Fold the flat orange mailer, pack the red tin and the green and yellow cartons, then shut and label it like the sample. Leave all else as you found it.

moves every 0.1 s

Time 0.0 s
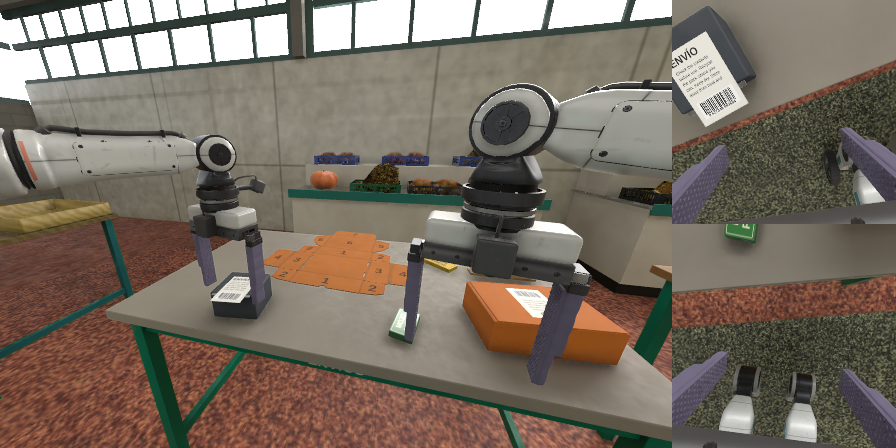C518 R543564310500600500589500455128e589510252 L449571355500600500589500455128e401508298 E527518

hold
R500498500 L500498500
R500494500e500494500 L500494500e500494500
R500488500e500487500 L500488500e500487500
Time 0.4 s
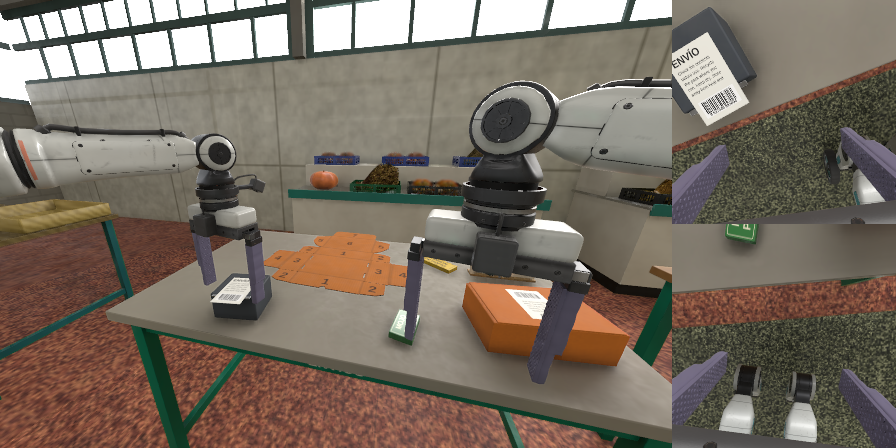C518 R543564310500600500589500455128e589511252 L449571355500600500589500455128e401509298 E527518

R500483500e500482500 L500483500e500482500
R500479500e500480500 L500478500e500480500
R500474500e499478500 L500474500e501478500
R500476500e499478500 L500476500e501478500
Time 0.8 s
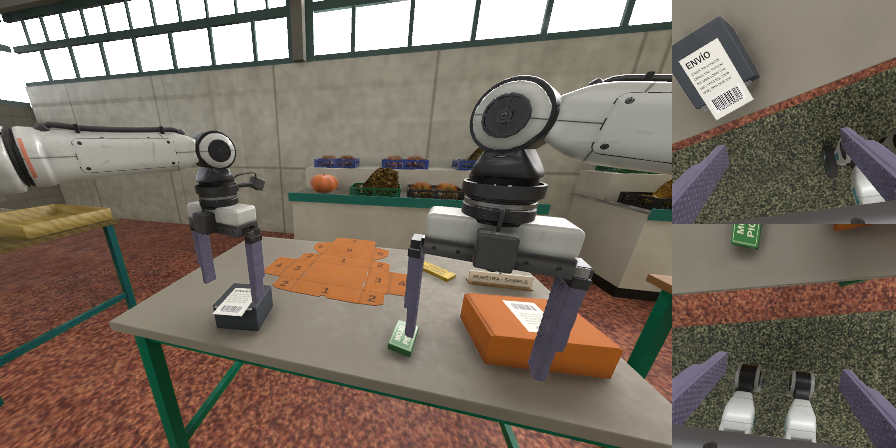C518 R543562310500600500589500455128e589511252 L449570355500600500589500455128e401509298 E527518

R500478500e500479500 L500478500e501479500
R500481500e500480500 L500481500e500480500
R500481500e500480500 L500481500e500480500
R500480500e500480500 L500480500e500480500
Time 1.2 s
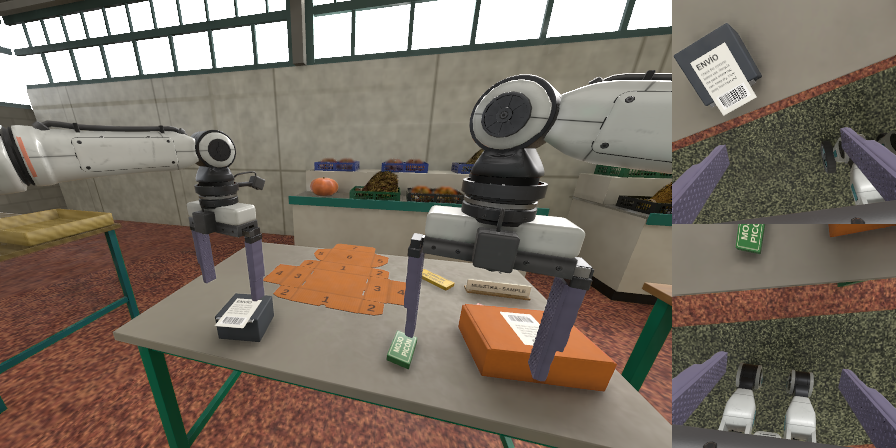C518 R543562310500600500589500455128e588510252 L449570355500600500589500455128e401508298 E527518

R500479500e500480500 L500479500e500480500
R500481500e500480500 L500481500e500480500
R500481500e500480500 L500482500e500480500
R500481500e500481500 L500481500e500481500
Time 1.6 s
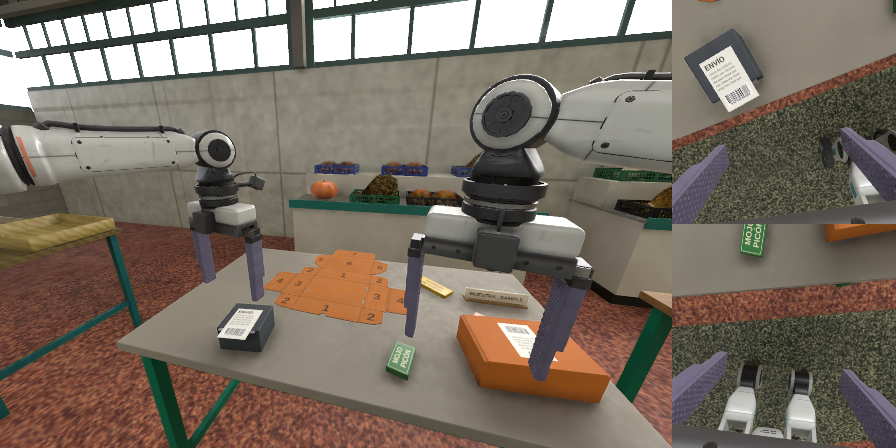C518 R543562310500600500589500455128e588510252 L449570355500600500589500455128e401508298 E527518

R500481500e500482500 L500481500e500481500
R500481500e500481500 L500481500e500481500
R500480500e500480500 L500481500e500481500
R500481500e500481500 L500481500e500481501
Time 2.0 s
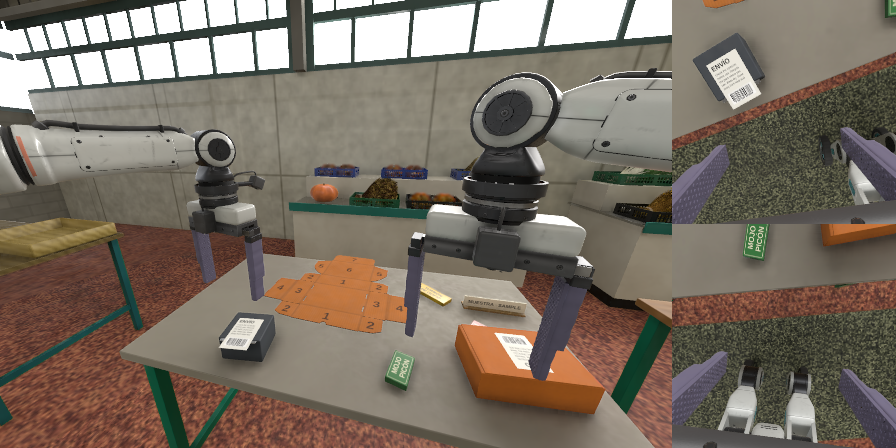C518 R543562310500600500589500455128e588510252 L449569355500600500589500455128e401508298 E527518

R500483500e501481500 L500483500e500481501
R500486500e502482501 L500486500e499482501
R500491500e502487501 L500491500e499487501
hold
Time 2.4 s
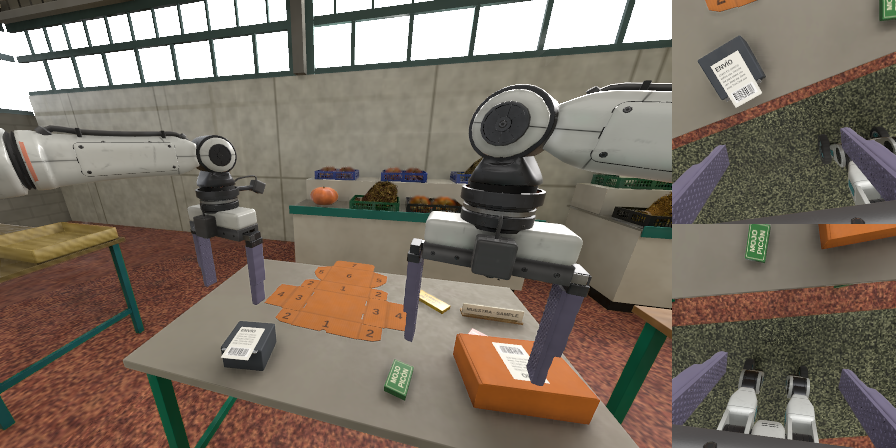C518 R543564310500600500589500455128e589510252 L449572356500600500589500455128e400508298 E527518

hold
hold
hold
R500499500
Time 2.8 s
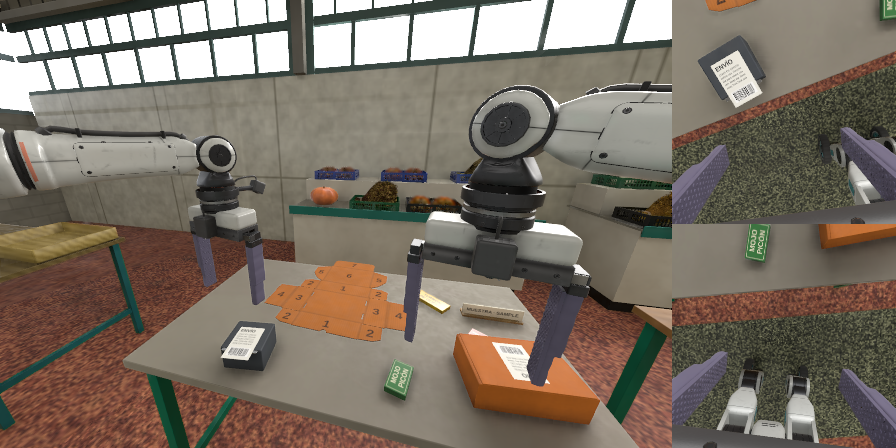C518 R543564310500600500589500455128e589510252 L449572355500600500589500455128e400508298 E527518

E497503
E481522
E454552
E428582
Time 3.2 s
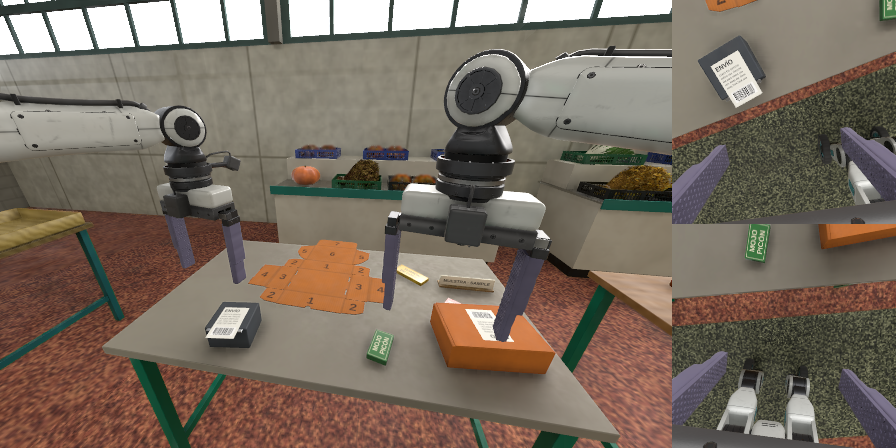C525 R534561314500600500594500465128e586507262 L435569349500600500594500465128e393505286 E520525

E413598
E417594
E440568
hold
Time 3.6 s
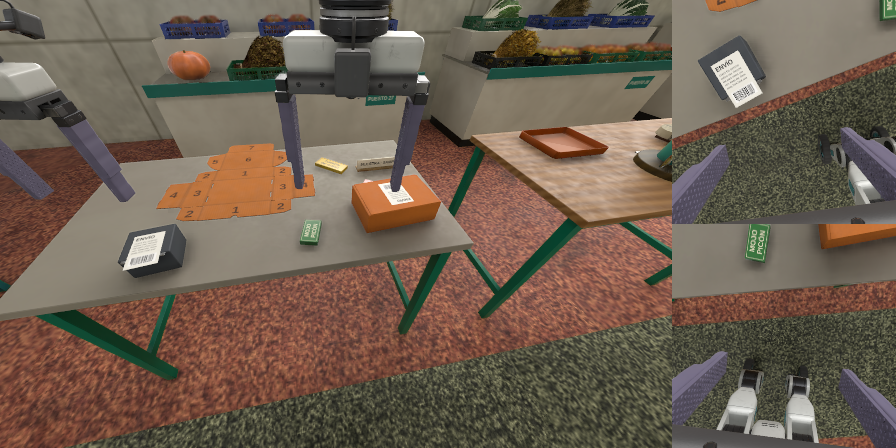C546 R504553322500600500600500497128e570499289 L399560323500600500600500497128e380497251 E502546

hold
hold
hold
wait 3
B502500503
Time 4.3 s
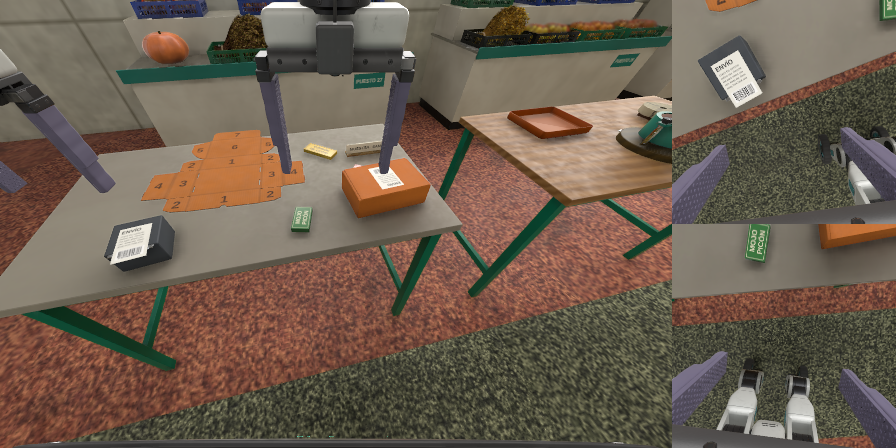C548 R501553323500600500600500500128e569498291 L397560321500600500600500500128e379496248 E500548

B507500513
B515500525
B522501537
L499501501 B528501548
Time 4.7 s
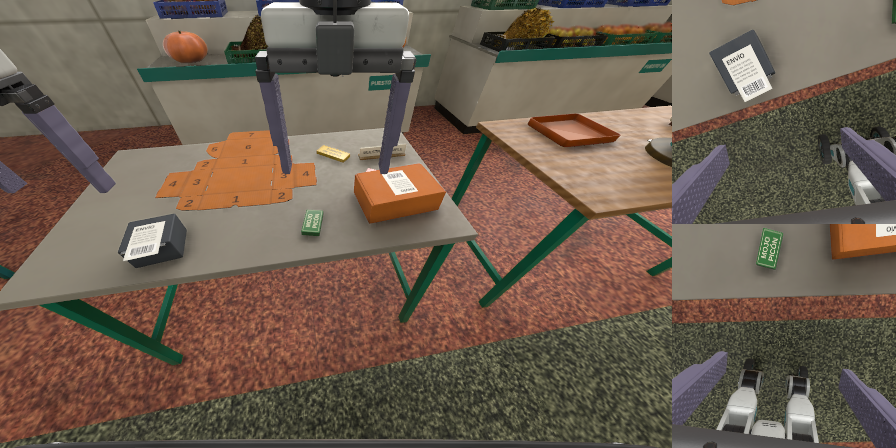C548 R501553323500600500600500500128e568498292 L397560321500600500600500500128e379496248 E500548

R498500501 B533502557
L499500499 B538502565
B541503570
B542503573
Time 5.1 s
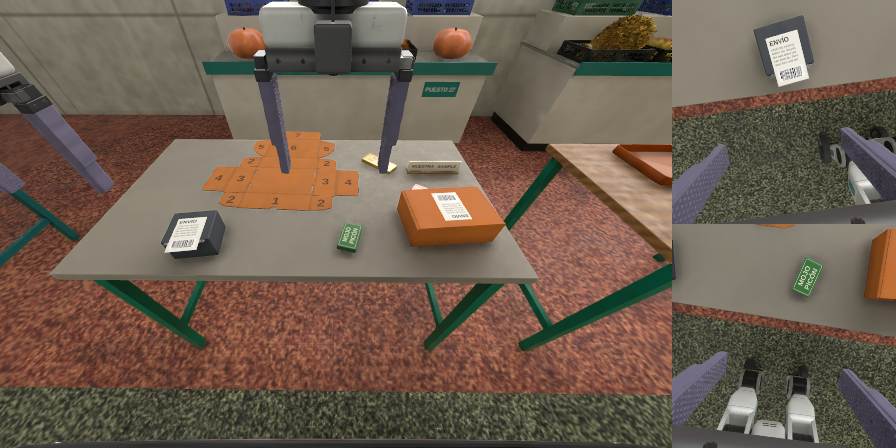C548 R501553323500600500600500500128e568498291 L397560321500600500600500500128e379497247 E500548

L499500500 B543503575
L499500499 B543503574
B541503571
B538502566
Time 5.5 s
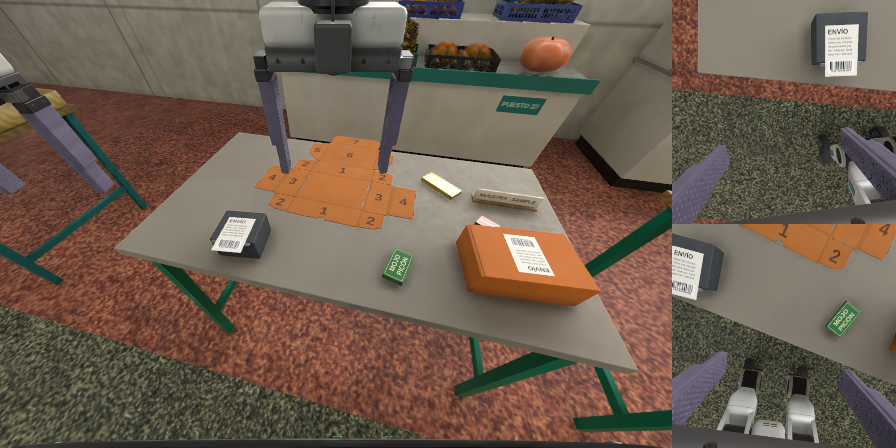C548 R501553323500600500600500500128e568498291 L396560320500600500600500500128e379497247 E500548

B534502559
B529502550
L501499500 B522501539
B516500528
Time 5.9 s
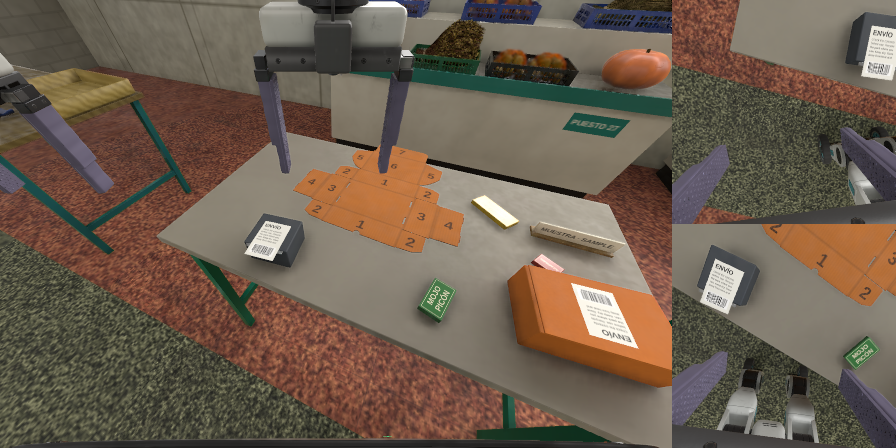C548 R501553323500600500600500500128e568498291 L397560320500600500600500500128e379497247 E500548

B509500516
R502499499 L502499500 B505500503
L501500500 B509500488
R501500500 B520499473
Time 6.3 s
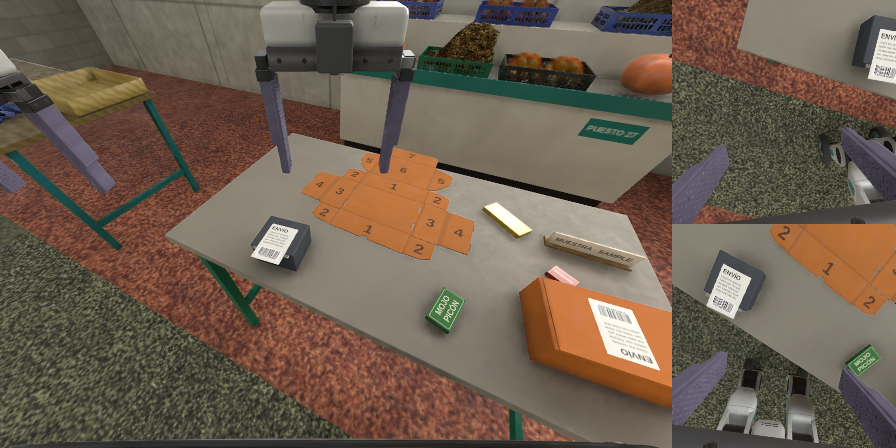C548 R501552323500600500600500500128e569498292 L397560321500600500600500500128e380497248 E500548

L501501503 B533499458
R502502504 B544498446
L501501503 B551497438
L502500502 B554497433
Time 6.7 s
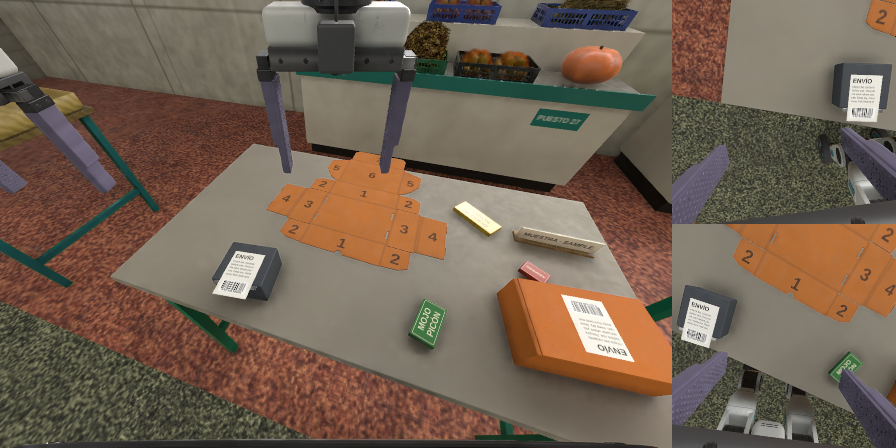C548 R502552323500600500600500500128e569498291 L397560321500600500600500500128e380496248 E500548

B554497431
B551497434
B546497441
B538498452
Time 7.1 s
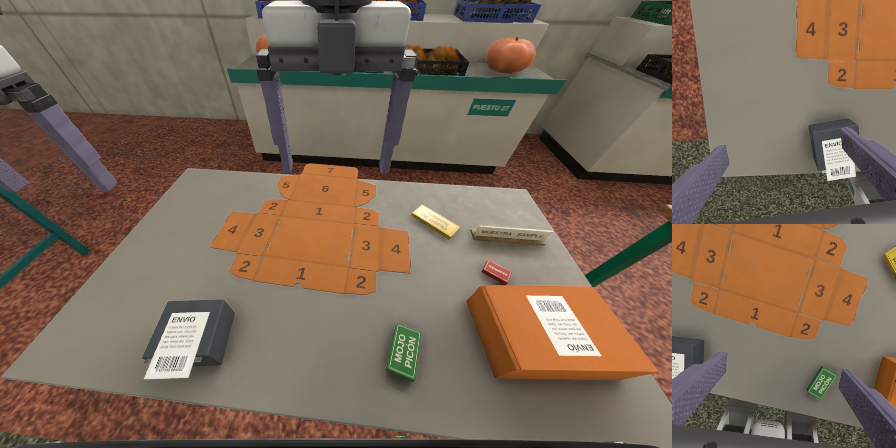C548 R502553323500600500600500500128e569498291 L397560321500600500600500500128e380496248 E500548

L500499498 B528499465
L499499497 B516499479
R499499497 L498499497
R499499497 L498499497
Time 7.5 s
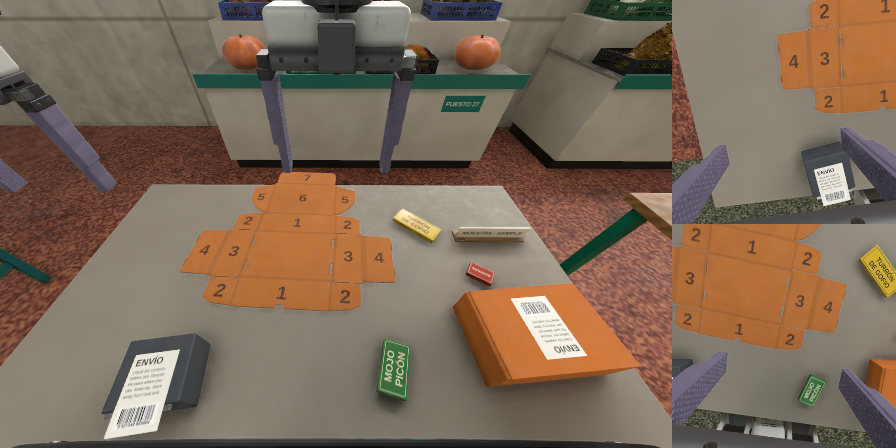C548 R502553322500600500600500500128e569498291 L397560321500600499600500500128e380496248 E500548

hold
hold
hold
hold
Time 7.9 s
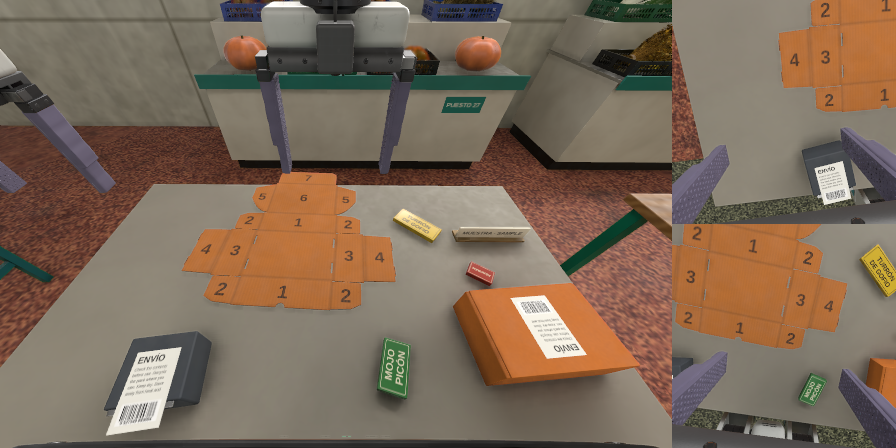C548 R501553322500600500600500500128e569498291 L397560321500600500600500500128e379496248 E500548

hold
R502511499500500500460
R504524498500501501460
R506535497500501502460
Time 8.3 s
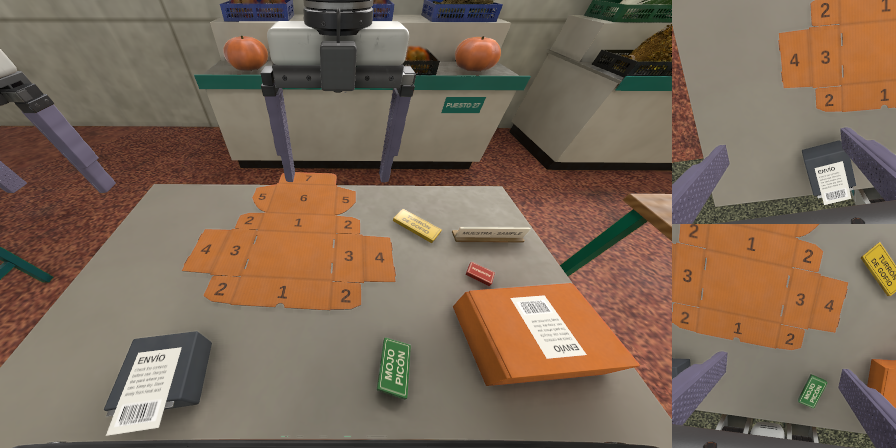C548 R502558322500600500600500499128e571501292 L397560321500600500600500500128e379496248 E500548

R508542496500501502500
R509545496500501502460e519518505
R509546496500501502460e517517504
R508546496500501502460e515519504
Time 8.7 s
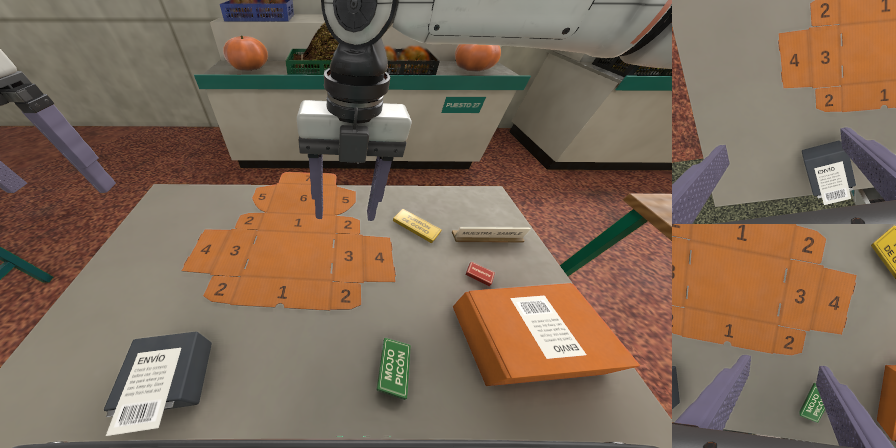C548 R506577320497600500600503498065e579509295 L397560321500600500600500500128e379496248 E500548

R508546495500501502475e514521504
R509546496500501502500e513520503
R508546496500501502500
R508546496500501502500
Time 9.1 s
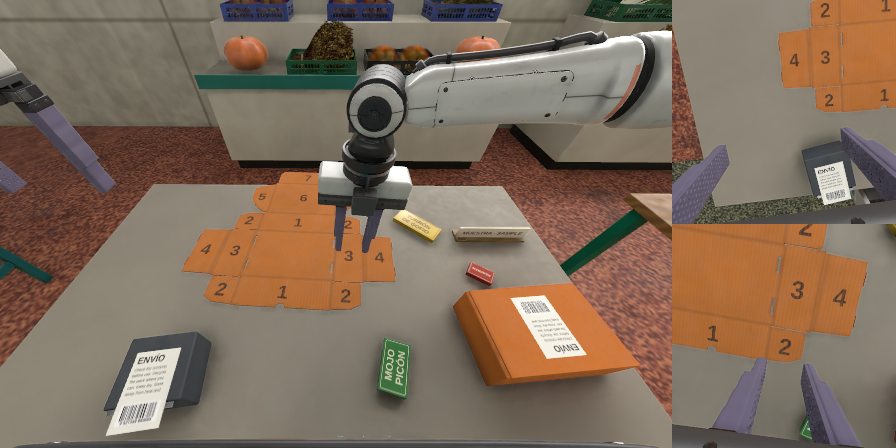C548 R510598318494600500600506496040e585518296 L397560321500600500600500500128e379496248 E500548

R508545496500501502500
R508545496500501502500
R508544496500501502500e507520501
R507536496500501502500
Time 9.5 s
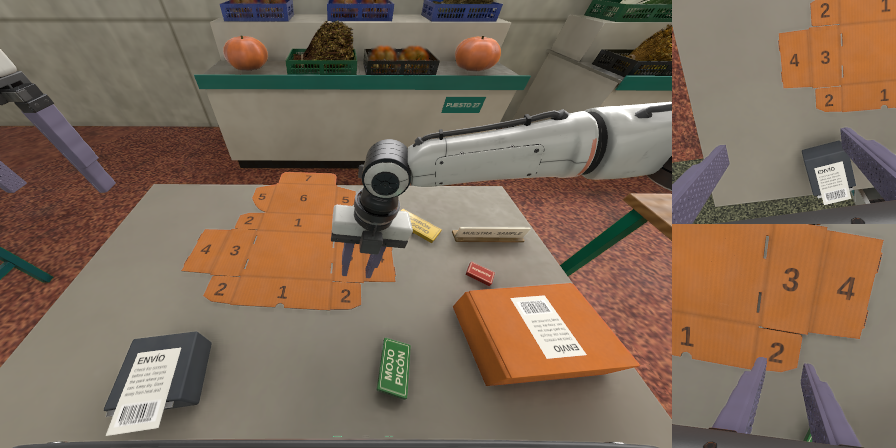C548 R513618316491600500599509495040e588528297 L397560321500600500600500500128e379496248 E500548

R505525497
R502513499
R501504500
hold
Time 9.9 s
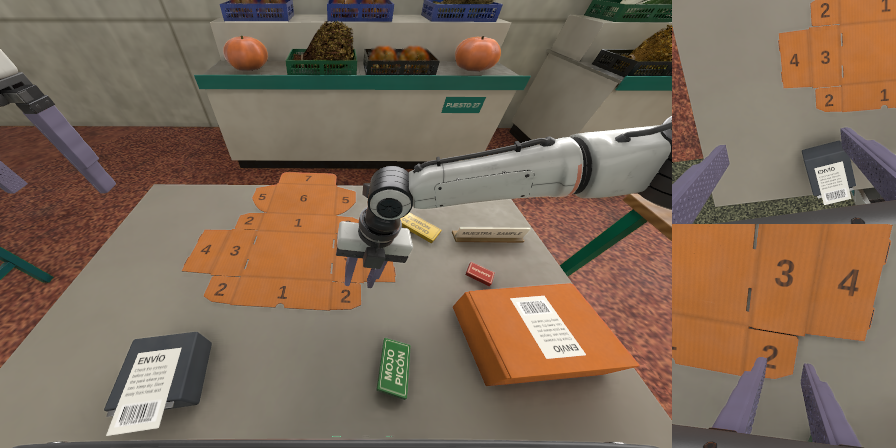C548 R515625316490599500599510494040e589532297 L397560321500600500600500500128e379496248 E500548

hold
hold
L498500499500499500500
L492501497500498500500
L485504494501496500500
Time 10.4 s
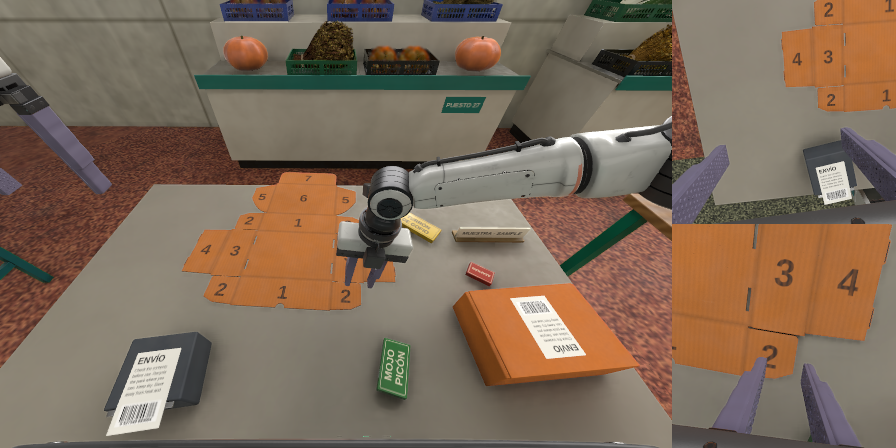C548 R514625316490599500599510494040e589532297 L394560320500600500600500502128e379497247 E500548

L478507490501494500500
L473509486500492500500e489511482
L470513483500491499500e488514480
L469519481500490499500e486519478
